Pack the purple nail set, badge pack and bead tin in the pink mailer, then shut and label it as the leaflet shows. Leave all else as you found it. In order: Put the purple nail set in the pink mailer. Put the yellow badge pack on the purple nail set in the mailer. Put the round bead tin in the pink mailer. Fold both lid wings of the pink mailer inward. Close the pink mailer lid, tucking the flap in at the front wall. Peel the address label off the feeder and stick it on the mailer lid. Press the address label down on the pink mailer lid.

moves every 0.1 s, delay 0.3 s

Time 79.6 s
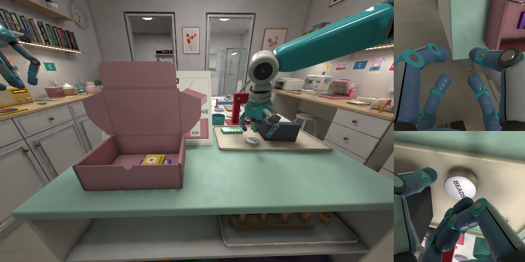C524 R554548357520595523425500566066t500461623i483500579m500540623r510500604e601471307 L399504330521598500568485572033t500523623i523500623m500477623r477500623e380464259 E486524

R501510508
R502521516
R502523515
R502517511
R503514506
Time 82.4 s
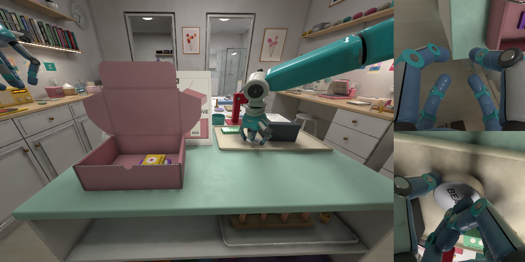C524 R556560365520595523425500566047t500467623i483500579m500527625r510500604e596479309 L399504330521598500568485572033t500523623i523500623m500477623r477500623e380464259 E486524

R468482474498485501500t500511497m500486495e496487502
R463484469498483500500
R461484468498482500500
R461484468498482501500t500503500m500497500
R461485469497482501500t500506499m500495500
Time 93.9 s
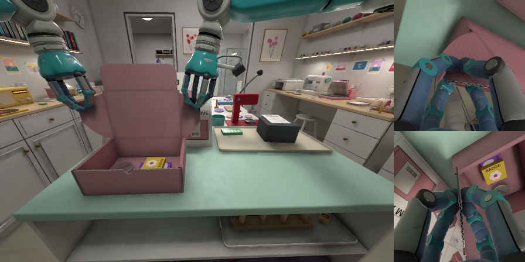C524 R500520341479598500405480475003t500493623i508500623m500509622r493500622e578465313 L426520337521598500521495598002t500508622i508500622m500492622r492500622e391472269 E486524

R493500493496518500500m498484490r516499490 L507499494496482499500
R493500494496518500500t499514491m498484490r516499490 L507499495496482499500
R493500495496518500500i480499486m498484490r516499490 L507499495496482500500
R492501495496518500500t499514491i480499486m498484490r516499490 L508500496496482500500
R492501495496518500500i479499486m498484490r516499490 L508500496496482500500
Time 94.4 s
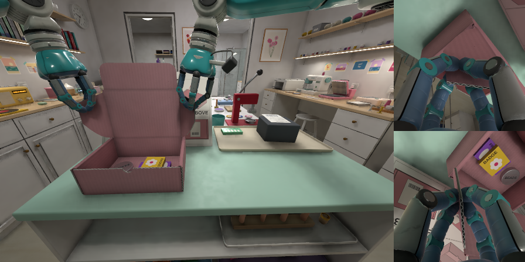C524 R497520338479598500403479509003t500493623i508500623m500509622r493500623e576464313 L429520334521598501487502599002t500508622i508500622m500492622r492500622e389471268 E486524

R492501496496518500500i479499486m498484490r516499490 L508500496496482499500
R491501497496518500500i479499486m498484490r516499490 L507500497496482499500
R491501497497518500500t499514492i479499486m498483490r516499491e492498500 L507500497497482499500
R491502495498517501500t499514492i479499486m497483490r516499491e493496500 L508501496498482499500t500491495m500518488
R492503493500516501500t499514492i479499486m497483490r516499491 L508502494500483499500
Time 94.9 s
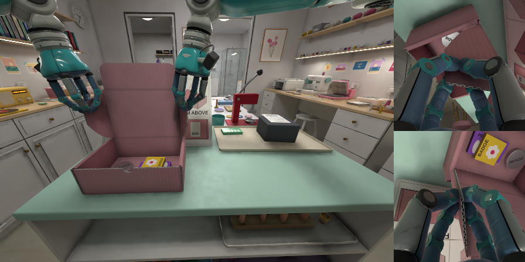C524 R493519336479598500413482546003t500493622i508500623m500509622r492500623e573463314 L433520332520598501452509587002t500507621i508500622m500492623r492500622e389471268 E486524

R493505492502516501500t499513492i479499486m497483490r516499491 L508503493502484499500
R494507491505514501500t499514491i478499485m497483489r516499490 L506505492505486499500
R495508490508511502500t499514491i478499485m497483490r516499491 L505506490508488498500
R497511488511508502500t499514491i478499485m497483490r516499491 L504508487512492498500
R498513486514506502500t499514491i478499485m497484490r516499491 L503510486514495499500
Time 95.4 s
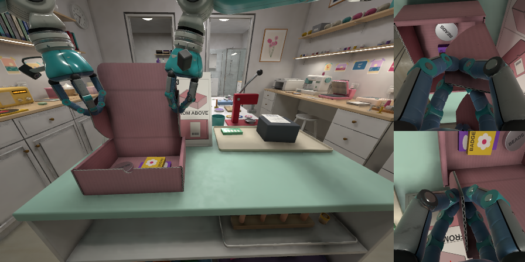C524 R489520333479598508432480571003t500493623i508500623m500509622r492500623e570460313 L437521330520598508427509568003t500507622i508500622m500491623r492500622e386471265 E486524

R499515486516503501500t499514491i478499485m497484490r516499491 L502513485515498499500
R501517486517500501500t499514491i478499485m497484490r515499491 L501514486515500498500
R502519487518498500500t499514491i478499485m497484490r515499491 L499516486515503499500
R502520488519496499500t499514491i479499485m496484490r515499491 L498516488515505500500i482499488m501519487r517499489
R503520489519496498500t499514491i479499485m496484490r515499491 L498517489514505500500
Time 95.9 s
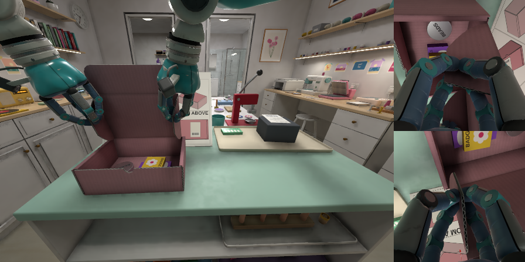C524 R487524327479593532441462572002t500493623i508500623m500509622r492500623e569459313 L439525324519593532420497559003t500507621i508500622m500491623r492500622e377473257 E486524

R503520490519496497500t499514491i479499486m496484491r515499491 L498517490514505500500
R503520492518496497500t499514491i479499486m496484491r516499491e478515499 L498517490513506500500
R503519493517496497500t499514491i479499486m496484491r516499491e478514498 L498516492512506501500t500492495i482499488r517499489e492516483
R503516495515496497500t499514491i479499486m496484491r516499491 L498513493511505501500i482499488r517499489e494514485
R502514497513497497500t499514491i479499486m496484491r516499491 L498511495510505501500i482499488m501520486r517499489e495513486
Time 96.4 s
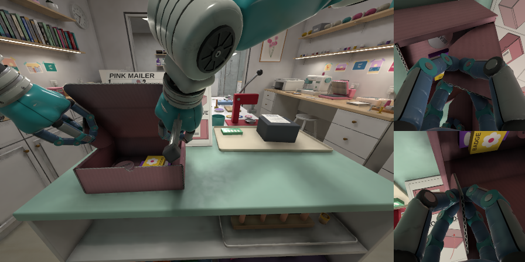C524 R488533321479576561437442551002t500493623i508500623m500509622r492500623e561463313 L438533318522581555424479561003t500507621i508500623m500491623r492500622e369480246 E486524

R502512498510498498500t499514491i479499486m496484491r515499492 L499510496508503500500i482498488m501520486r517498489
R501509499508499499500t499514491i479499486m496484491r515499491 L499507497505501500500i482498488m501520486r517498489
Rt499514491i479499486m496484491r515499492 L500504498502501499500i482498488m501520486r518498489
R500502500501500500500t499514491i479499486m496484491r515499491 Lt500492496i482498488m501520486r518498489
Rt499514491i479499486m496484491r515499491 Li482498488r518498489
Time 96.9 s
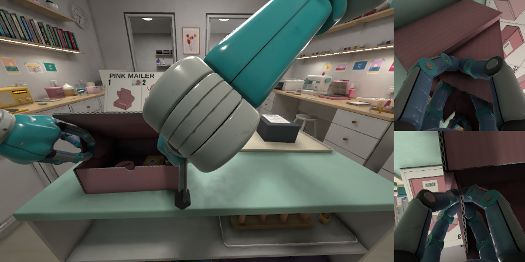C524 R489541318478559578432434531002t500493623i508500623m500509622r492500623e551470312 L437541315525568568429465561003t500508621i508500623m500491623r492500622e366489238 E486524

Rt499514491i479499486m496484491r515499491 Li482498488r518498489
Rt499511493i484499490m497488493r512499493 Lt500494497i486498492m500516490r514498492
Rt500504498i494500497m499496498r504500498 Lt500498499i495499498m500506497r505499498
Rt500499500i501500500m500501500r499500500 Lt500501500i501500500m500499500r499500500
Rt500498500i502500500m500502500r498500500 Lt500502500i502500500m500498500r498500500
Rt500497500i503500500m500503500r496500500 L500499500500500500500t500504500i504500500m500497500r497500500
Rt500496500i504500500m500504500r495500500 Lt500504500i504500500m500496500r496500500
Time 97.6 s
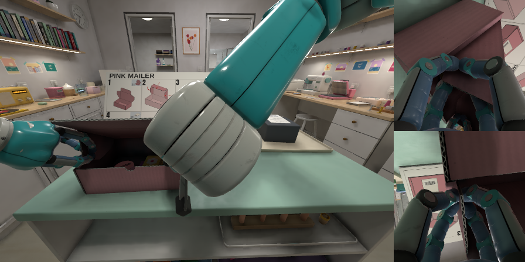C524 R489542318478556580432432528003t500493623i509500623m500510622r492500623e550472312 L437542315526567570430463561004t500508621i509500623m500490623r491500623e366491237 E486524

Rt500493500i506500499m500507500r492500500 Lt500504500i505500500m500496499r497500499
Rt500492500m500507501r494500500 Lm500498499
Ri503500500m500503501 Li505500501m500499500r499500500
Rt500492501m500499501r499500500 Lt500499500
R501499498t500493502 L500498498
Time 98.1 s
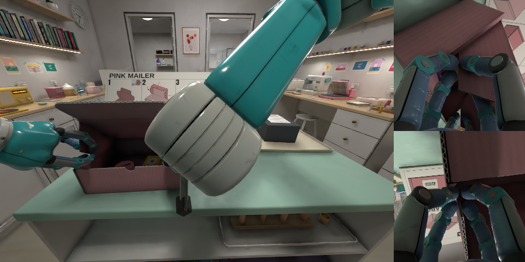C524 R489542318478556580432433528012t500489623i513500624m500514622r487500623e550472312 L437542315526567570430464561013t500513622i511500622m500486623r487500623e366491237 E486524

R503494491t500493503 L498494492i505500502
R505489484t500493503 L495489485i505500502
R506486481t500497502 L494485481t500501501i502500501m500499500r499500500
R505486482t500503500 L495486482t500502501
R503491489 L497491489t500503501i499500500r498500500
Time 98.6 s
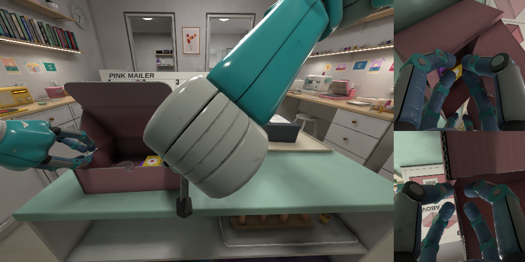C524 R490541316478556580432433528022t500481623i516500623m500516623r484500623e550471311 L437541313526567570430464561014t500512621i515500623m500485623r486500623e365490236 E486524

Rt500504499
hold
hold
hold
hold
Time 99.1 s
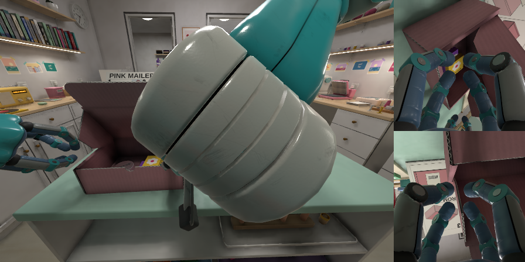C524 R491537310478556580432433528019t500483623i516500623m500516623r484500623e549470311 L435536307526567570430464561017t500515623i516500623m500484623r484500623e362486230 E486524

R502476500498493497500t500505500i494500500m500495500r505500500e511473501 L500499499t500509501i509500500m500491500r491500501e500500500
R504453500496487493500e525448501 Lt500517501i517500500m500483500r483500501e500497501
R505443500496485492500t500505500i494500500m500495500r505500500e534442497 Lt500525500i525500500m500475500r476500500
R505445501495485492500t500505500i493500500m500494500r505500500e539446492 Lt500527500i528500500m500472500r472500500
R504447502495485492500t500505500i494500500m500494500r505500500e541449487 Lt500528499i530500499m500470499r471500499
R501449504495485493500t500505500i493500499m500494500r505500500 Lt500528499i530500499m500470499r470500499
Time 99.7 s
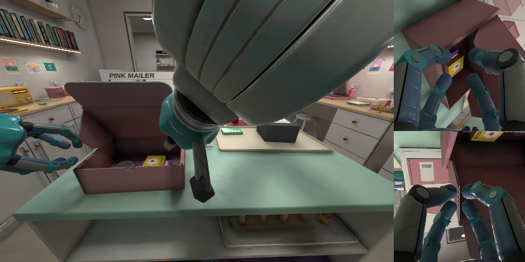C524 R492524310472560574424438522011t500488623i512500624m500512624r487500623e554459311 L435536307526567570430464561038t500526624i525500623m500475623r475500624e362486231 E486524

R497455509495485493500t500505500i494500499m500494499r506500500 Lt500524500i527500499m500473499r472500499
R492463515496484494500t500506500r506500500 L501495499499500500500m500481499
R485474523497484494500t500505498i491500496m500492496r507500497 L505477495494498502500t500506500
R480483530497483495500t500506496i490500494m500490495r509500495 L509458491488496505500t500503500i503500500m500497500
R475491537497483495500t500506497i491500496m500491496r508500496 L511449488485496506500e509456525
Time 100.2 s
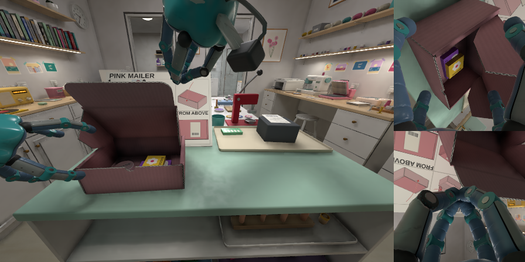C524 R492498314462571559413451503002t500492624i508500625m500508625r492500625e575434305 L435536307526567570430464561121t500567624i567500623m500433623r433500624e362485231 E486524

R471498541497482496500t500507497i490500495m500490496r509500496e486512508 L512448488484496506500e513455526
R470505540498482496500e481516511 L512449490485495506500e518459525
R473511537498482497500e479522512 L514450494486496506500
R478520532498483497500t500505497i492500496m500492496r507500496 L517454502489497505500
R481527528499483498500 L518459510492498503500
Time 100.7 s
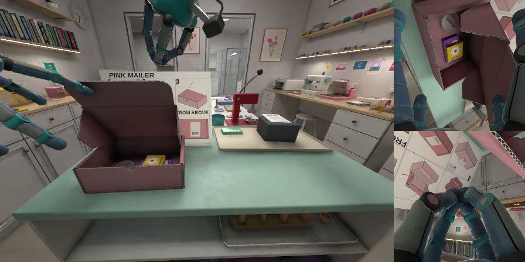C524 R479492332453578541412458478000t500493625i507500625m500507625r493500625e577435305 L439514301515583554428472564126t500572624i573500623m500427623r427500623e365468240 E486524

R484536522500483499500 L519466519495498502500
R488543517500483500500i491500495m500492495r508500496 L520472527497499501500
R491547513499484500500t500506497m500491495 L522479534497499501500
R491549512499484500500e485545503 L522487539497499501500
R491550512500484500500m500492495e479545500 L520498541496499502500
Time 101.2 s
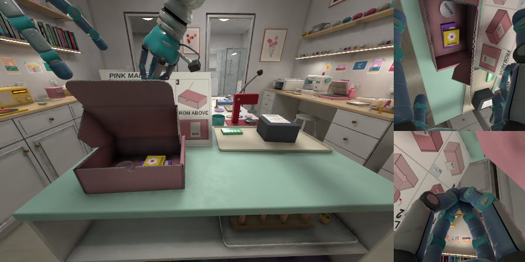C524 R468508347446582522421461452000t500493624i507500625m500507625r493500625e566452311 L448493306506591540427477564126t500572624i573500623m500427623r427500623e378453254 E486524

R491549512500484501500i492500495e475546496 L517507541494498503500
R492543510500486501500t500505496 L515511537494497504500
R493537509500488500500 L513512532494497503500
R494529508501490500500t500505497m500492496 L510511526495498503500
R497517504501494500500 L506506515
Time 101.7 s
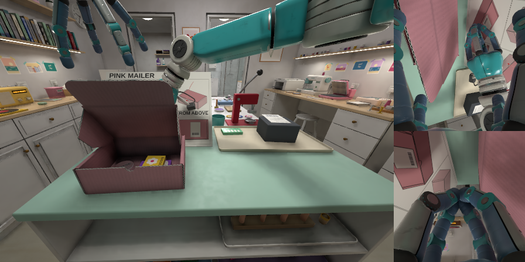C524 R464536354442582503438459433000t500493624i507500625m500507624r493500625e556477313 L459491328502595531426480564126t500572624i573500623m500427623r427500623e397451269 E486524

Rr507500496
Rt500505497 L500498499
R500498499
R499499499i493500496 L500501497
R497503498m500493496 L503507487
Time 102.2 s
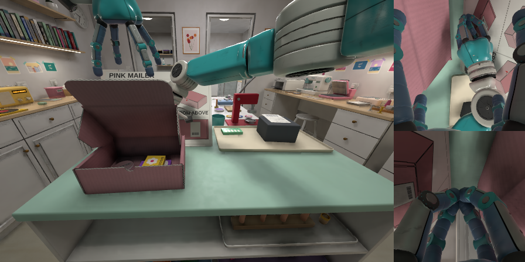C524 R462547356443582496447459426000t500493624i507500624m500507624r493500624e543488307 L463495337498597526425482564126t500572624i573500623m500427623r427500623e410453276 E486524

R496506497 L504515475
R494508497 L504523466498500500500
R494508498t500504497 L503529462496500499500
R494508497 L503534463496501499500
R495506497 L502537466496501500500
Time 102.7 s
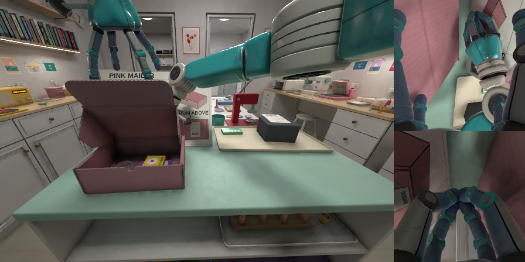C524 R460550356443582497447460426000t500493623i507500624m500507624r493500624e540490306 L464502328498597525425482564126t500572624i573500623m500428623r427500623e405456275 E486524

R497503498 L502541471495500500500
Rr506500496 L502543476496500500500
L502546480496500500500
L501547485495500500500
Ri494500496 L501543492493500500500e504522502
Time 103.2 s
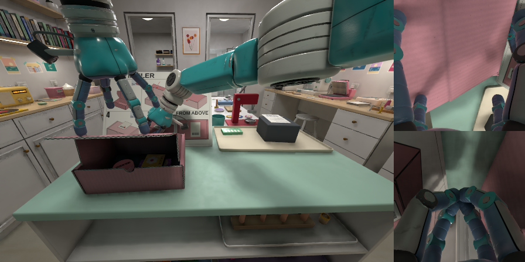C524 R458553355443582496447460426001t500493623i507500624m500507624r493500624e535491303 L465521312499598518425487565126t500572624i572500623m500427623r427500623e400464273 E486524

Rt500504498m500494496 L501536497492500500500
L500521499499500500500
L500508498507501500500
L500502499510500501500
Ri494500497 L500503500512500501500
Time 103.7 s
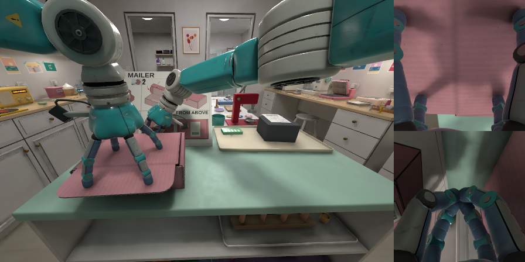C524 R458553355443582496447460426001t500493623i507500624m500507624r493500623e535491303 L465543307499600507425495566126t500573623i573500623m500427623r427500623e401477274 E486524

L499505503515500501500
Rr506500497 L499506504517500501500
L500504506517500501500m500502501
L499503508515500501500i498500501
L499502509511500501500
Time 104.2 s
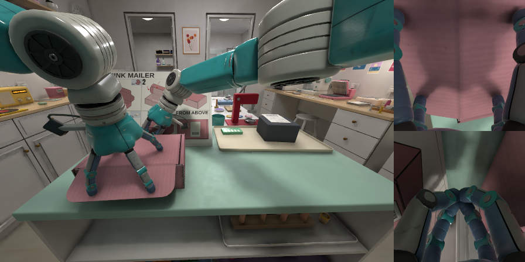C524 R458553355443582497447460426001t500493623i507500623m500507623r493500623e535491303 L465545308498596528425480564126t500572624i574500622m500426623r427500623e399478273 E486524

Rm500494497 L499502508508500501500m500502501
L499501507506500500500
L499500505i497500502m500503501
L500499503i496500502
L500498500m500504501
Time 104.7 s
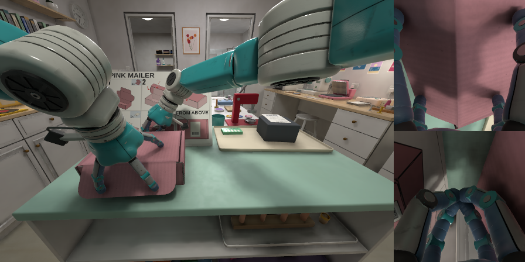C524 R459553355443582497447460426001t500493623i507500623m500507623r493500623e535491303 L465547311497589545426468559126t500572624i574500622m500426623r427500623e398481272 E486524

Ri495500497 L500496492503499500500i495500502
Rt500503498 L501493484505499500500i495500502m500504502
Rm500495497r505500497 L501490477505500500500e496497498
L501487475e498494499
L501486479m500500501
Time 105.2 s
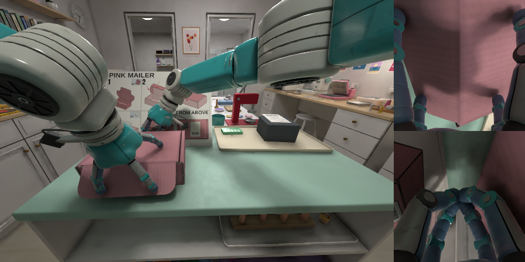C524 R459553355443582496447460426001t500493623i507500623m500507623r493500623e535491303 L465546309497588548426466558126t500572624i573500623m500428623r427500623e398481272 E486524

L502488485499500500500i501500499m500498499
L501492492i502500499
Li503500499
Rt500501500i501500500m500501500r501500500
Rt500501500m500501500
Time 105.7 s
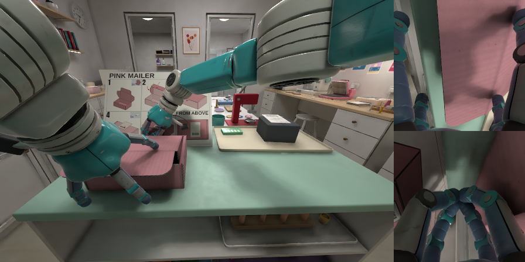C524 R458553355443582496447460426001t500493623i507500623m500507623r493500623e534491303 L466541299497587550426465557126t500572624i570500624m500429624r427500623e397480272 E486524

Rt500501500m500499500 L500497502
Ri499500500m500499500 L499489510498502500500
Rr503500499 L498483517497504500500
Rt500499498i500500498m500500498r502500498 L499487518
Rt500500497i497500496m500498496r505500496 L500494516499501500500
Rm500498497 L500499516
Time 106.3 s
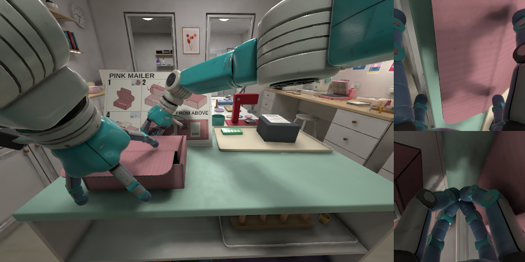C524 R458553355443582496447460426003t500492623i509500624m500509624r492500624e535491303 L465539301498587549427465558126t500572624i573500623m500428623r427500623e396478271 E486524

Rt500501499i498500498 L499499519
L499499522500500500500i497500501e503497502
L499498524499499500500i496500501e505497503
L499499523497499500500i496500501m500504502e507498504
Rt500502499 L499500520495500500500
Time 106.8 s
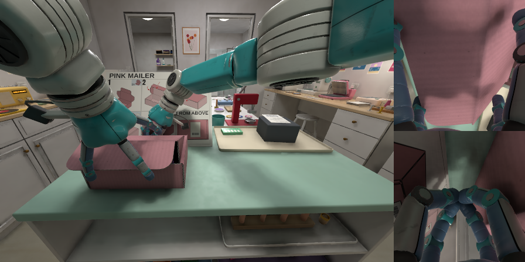C524 R459553355443582497447460426004t500491621i507500621m500509622r493500622e534491303 L465537310499589546428467562126t500572624i575500622m500425622r427500623e396475272 E486524

R499499498500501500500 L500502517493500500500i497500501m500505502
L500502514492500500500i498500501m500505502
Lm500505502
L500499502
Ri498500499 Lm500505502
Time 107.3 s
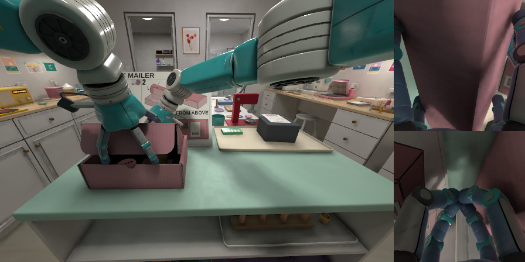C524 R459553355443582496447460426004t500492621i507500621m500509622r493500622e535491303 L465537321499592538428473564126t500572624i572500623m500425622r427500623e400474274 E486524

hold
hold
hold
Li499500501
hold
Lm500504502
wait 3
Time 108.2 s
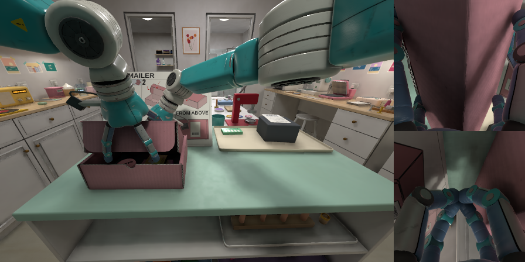C524 R459553355443582497446460426004t500492621i507500621m500509622r493500622e535491303 L465538323499594534428476565126t500572624i573500623m500427623r427500623e401474274 E486524

hold
Li498500500
hold
hold
hold
hold
Li501500500
hold
hold
hold
hold
Lm500504501
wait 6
Lm500502501
hold
hold
L500500500500500500500t500495499i495500500m500502500r506500500
L500500501500501500500m500501500
L500501500498501500500i501500500
L500502499496501500500t500496500i502500500r502500500
L500504498494500500500t500492503i485500504m500515504r514500504
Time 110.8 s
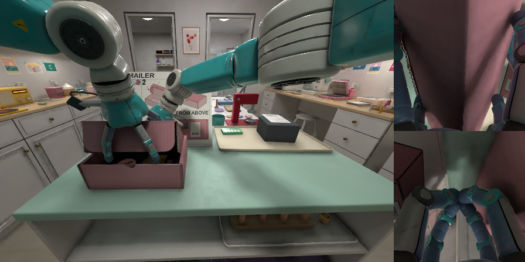C524 R459553355443582497446460426004t500492621i507500621m500509622r493500622e535491303 L465538323500594534429476566126t500569623i570500623m500428623r431500623e401474274 E486524

L500505498493500500500t500490503i477500504m500518504r517500504
L500506498492500500500t500492503i484500504m500512504r514500504
Rm500497499 L499507498492500500500t500492502i495500501m500503501r513500503
L499507497491500500500i502501500m499497500r512501503
L500504497491500500500t500496501i497500500m500503500r508500501
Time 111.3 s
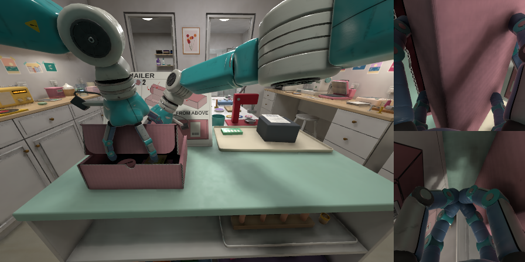C524 R459553355443582497446460426004t500492621i507500621m500509622r493500622e535491303 L465539323500597526429482568114t500567624i560500626m500439626r434500624e402475275 E486524

Lt500495500i493500500m500507500r510500501
Lt500493501i489500501m500510501r512500502
Lt500491501i487500501m500512501r515500502
Lt500489501i486500500m500513500r518500501
Lt500488501i486500500m500514500r520500501
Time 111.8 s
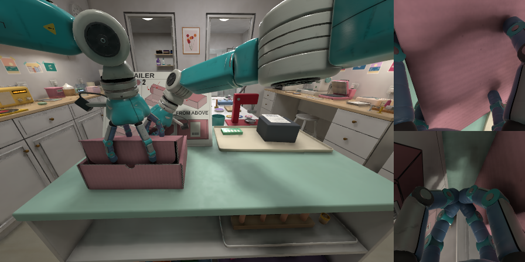C524 R458553355443582497446460426004t500492621i507500621m500509622r493500622e535491303 L465540322500599517429488569111t500563624i560500625m500439626r437500624e404476276 E486524

Lt500487501i485500500m500514500r521500501
L499503496t500490501i491500500m500509500r517500501
L499503493t500500501i503500501m500496501r505500502
L500504491496500501500t500509500i517500499m500483499r491500500
L500505491494500501500t500513499i522500498m500479498r487500499
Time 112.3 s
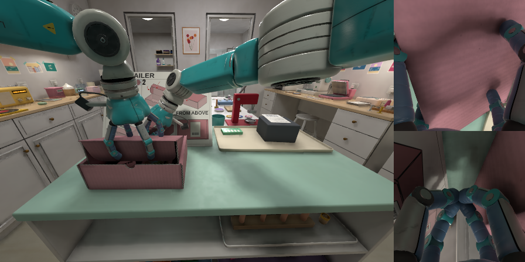C524 R458553355443582497446460426004t500492621i507500621m500509622r493500622e535491303 L465540322501598518429488569098t500559624i551500625m500448625r440500624e404476276 E486524

L500504493494500500500t500512498i520500496m500481496r487500498
Lt500509498i514500496m500487496r490500498
L500503497497500500500t500506498i504500498m500496498
L500507496496500501500i499500500m500501500
L500510496495500501500t500500499r501500500
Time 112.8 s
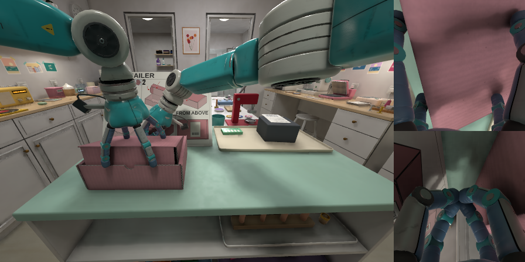C524 R458553355443582497446460426004t500492621i507500622m500509622r493500622e535491303 L465541320500599513429491570126t500572623i573500623m500427624r428500623e404476275 E486524

L500512496494500500500i498500501m500502501r503500501
L500510497r505500501
L500508497497500500500t500497501r506500502
L500506498t500496502r507500503
Lt500496503r508500504
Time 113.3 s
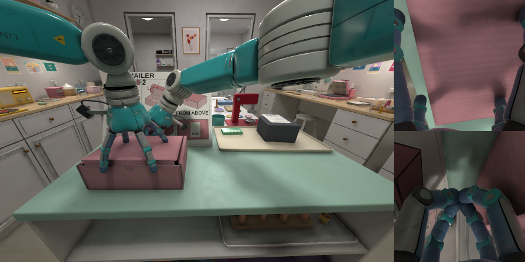C524 R458553355443582497446460426004t500492621i507500622m500509622r493500622e535491303 L465545319500600507429495570126t500577621i573500623m500427623r422500621e405478276 E486524

L500498498t500495503r509500504
R500499499 L500487498t500494503
L500475499t500494503r509500504
L500464501t500498501r502500501
L500469501t500501500r498500499
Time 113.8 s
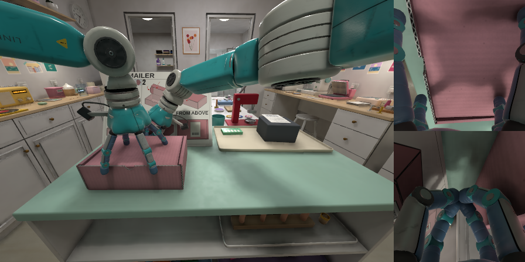C524 R458553355443582497446460426004t500492621i507500622m500509622r493500622e535491303 L465545318500600506429496570126t500575622i573500623m500427623r426500623e405479276 E486524

L500485500r496500498
Lt500501499
hold
L501498499
hold
